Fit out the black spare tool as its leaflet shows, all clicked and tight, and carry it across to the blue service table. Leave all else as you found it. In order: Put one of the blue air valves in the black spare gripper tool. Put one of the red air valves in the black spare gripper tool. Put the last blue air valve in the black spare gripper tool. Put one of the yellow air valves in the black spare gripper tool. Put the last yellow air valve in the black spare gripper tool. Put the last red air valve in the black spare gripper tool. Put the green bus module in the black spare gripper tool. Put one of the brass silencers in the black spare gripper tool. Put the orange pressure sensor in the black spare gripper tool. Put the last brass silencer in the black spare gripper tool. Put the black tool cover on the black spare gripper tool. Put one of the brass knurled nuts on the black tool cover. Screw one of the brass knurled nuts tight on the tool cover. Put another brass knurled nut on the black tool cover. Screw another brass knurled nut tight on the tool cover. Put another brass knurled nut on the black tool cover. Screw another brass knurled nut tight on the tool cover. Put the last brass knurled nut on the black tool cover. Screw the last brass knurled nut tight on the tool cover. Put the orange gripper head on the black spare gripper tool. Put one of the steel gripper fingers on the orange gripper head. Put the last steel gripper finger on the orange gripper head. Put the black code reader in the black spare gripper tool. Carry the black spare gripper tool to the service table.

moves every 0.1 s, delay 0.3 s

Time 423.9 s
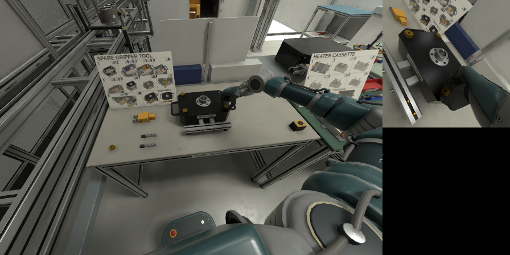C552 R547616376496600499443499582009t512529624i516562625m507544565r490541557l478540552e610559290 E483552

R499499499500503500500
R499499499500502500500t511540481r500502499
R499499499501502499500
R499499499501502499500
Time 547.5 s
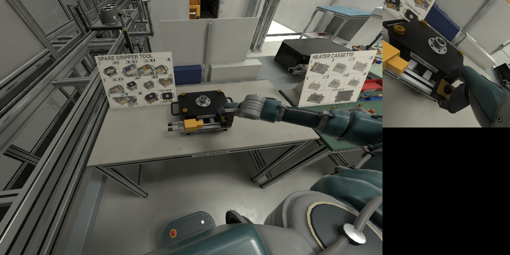C552 R545621358497600506489494599038t515520624i524573625m506573624r489543556l478542551e615557283 E483552

hold
R500505498t502524494i499487497m500490497
R500503499t501508498i500496499m500496499
R500502499t500499500i500501500m500501500
R499500498t500499500i500501500m500501500
R499499498t500499500i500502500m500502500
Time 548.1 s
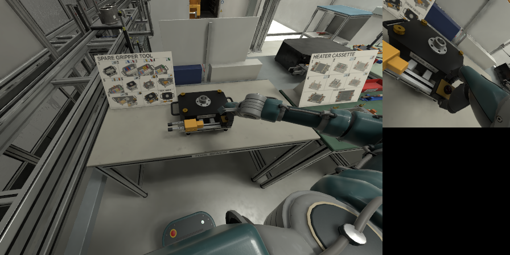C552 R545621357497600505489495599038t515520624i524573625m506573624r489543556l478542551e615557282 E483552

R499497498t500499500i500502500m500502500
R499495498t500495500i500506500m500506500r500499501l500499501
R499491499m500508501r500499502
R500481499t500497500m500505501r500498506l501498505
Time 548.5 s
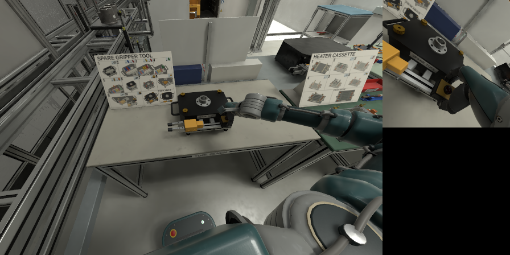C552 R545621357497600504489495599043t515517624i524575625m506574624r489543556l478542551e615557281 E483552

R500471499m500500501r500499504l501499504
R499464499r500499507l501498504
R498465499t500501500m500499500l500500504
R498477499r500499503
